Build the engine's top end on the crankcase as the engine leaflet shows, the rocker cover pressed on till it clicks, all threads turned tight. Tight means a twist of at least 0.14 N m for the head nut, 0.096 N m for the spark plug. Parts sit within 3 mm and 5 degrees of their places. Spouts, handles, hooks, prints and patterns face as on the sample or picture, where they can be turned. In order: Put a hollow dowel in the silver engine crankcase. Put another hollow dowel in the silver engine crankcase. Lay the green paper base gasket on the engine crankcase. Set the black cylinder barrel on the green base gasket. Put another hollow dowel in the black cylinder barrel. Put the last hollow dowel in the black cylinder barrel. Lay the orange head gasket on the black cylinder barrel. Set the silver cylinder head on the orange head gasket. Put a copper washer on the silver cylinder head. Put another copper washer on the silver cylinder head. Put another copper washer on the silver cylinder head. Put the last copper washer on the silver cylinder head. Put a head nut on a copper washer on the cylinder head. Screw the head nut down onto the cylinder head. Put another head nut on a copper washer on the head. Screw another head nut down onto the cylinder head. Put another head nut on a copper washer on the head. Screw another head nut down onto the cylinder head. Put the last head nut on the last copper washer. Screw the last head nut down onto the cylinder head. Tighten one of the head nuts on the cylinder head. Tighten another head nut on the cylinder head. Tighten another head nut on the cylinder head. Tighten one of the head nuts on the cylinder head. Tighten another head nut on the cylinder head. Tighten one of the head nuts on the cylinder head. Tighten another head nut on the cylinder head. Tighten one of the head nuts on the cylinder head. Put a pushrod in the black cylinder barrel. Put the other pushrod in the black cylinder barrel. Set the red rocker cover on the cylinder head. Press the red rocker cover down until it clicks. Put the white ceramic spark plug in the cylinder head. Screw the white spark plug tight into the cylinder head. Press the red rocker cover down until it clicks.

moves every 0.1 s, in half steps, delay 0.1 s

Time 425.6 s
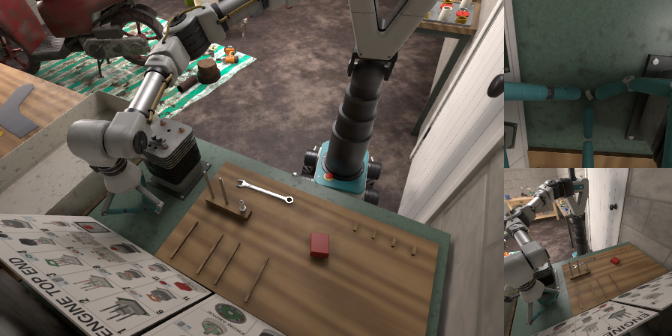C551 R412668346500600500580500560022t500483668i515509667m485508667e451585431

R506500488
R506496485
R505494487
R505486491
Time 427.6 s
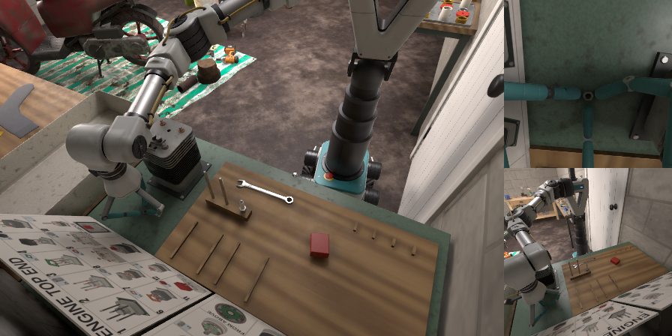C551 R413668344500600500578500562022t500483668i515509667m485508667e451585428

hold
hold
Rt500503500i498499500m502499500
Rt500505500i496498500m504498500
Rt500505500
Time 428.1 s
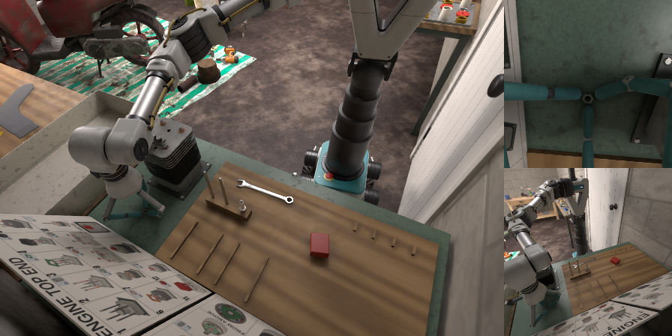C551 R413670344500600500578500562020t500484668i514508667m486508667e452586428

Rt500505500i496498500m504498500
Rt500505500i496498500m504498500
Rt500505500i496497500m504498500
Rt500505500i500499500m500499500
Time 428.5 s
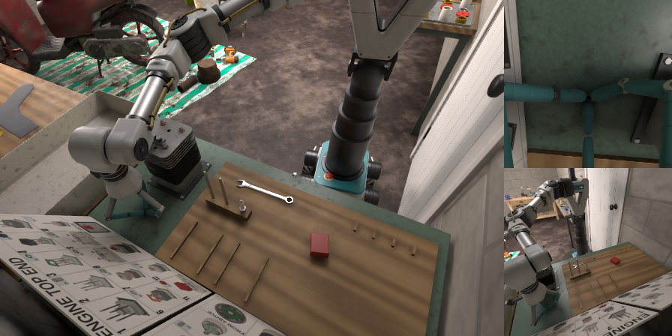C551 R413670344500600500578500562008t500491668i510506667m491506667e452586428

Rt500501498i498499498m502498498
Rt500501498i496498497m504498497
hold
hold
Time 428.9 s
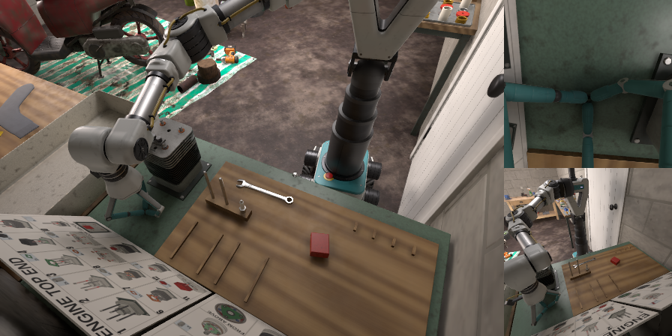C551 R413670344500600500578500562007t500492666i509505667m491505667e452586428

R504492502
R502486501
R502480501
R502478501
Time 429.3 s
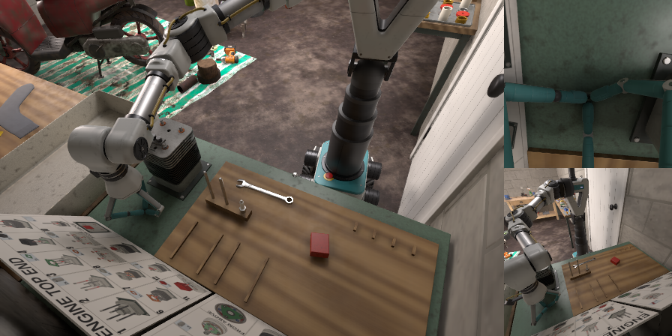C551 R413669344500600500578500562007t500492666i509505667m491505667e452586428

hold
hold
R504494502
hold
hold
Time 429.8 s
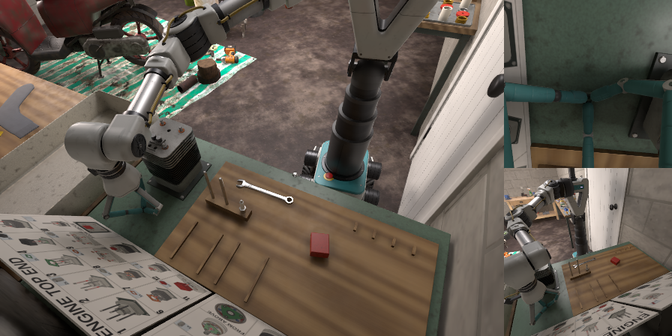C551 R413667344500600500578500562007t500492666i509505667m491505667e451585428

hold
R503492504
R503488504
R504486502
R504484502
R504484502
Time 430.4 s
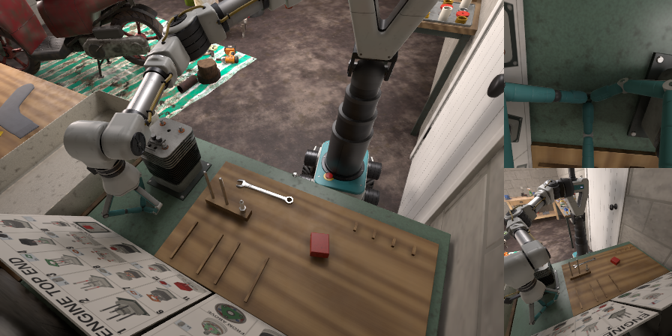C551 R412666344500600500578500562007t500492666i509505667m491505667e451584429

R504484502
R504484502
R504484502
R504484502
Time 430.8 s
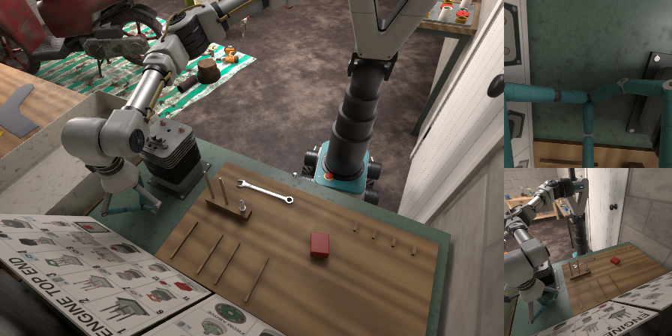C551 R413664344500600500578500562007t500492666i509505667m491505667e451584429

R504484502
hold
hold
R502494501
